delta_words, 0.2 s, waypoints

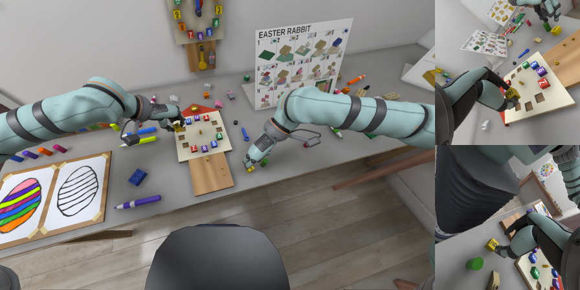R 110 414 174, 0 100 0, -83 0 -56, 18, tips 13 18 104, 13 60 105, 5 37 63. L -130 375 282, 6 99 10, -83 11 -54, 8, tips 13 -25 104, 13 -54 105, 6 -37 53. Base. Head 0 45. Camera 1237, 0 87 50, 100 0 0

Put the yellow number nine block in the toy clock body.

R right 0 open 1t500500500i500500500m500500500 L right 50 down 1 away 17 tipaway 2 cw 6 tipright 1 close 8t500493498i501508498m500500500 B500500500 E499500
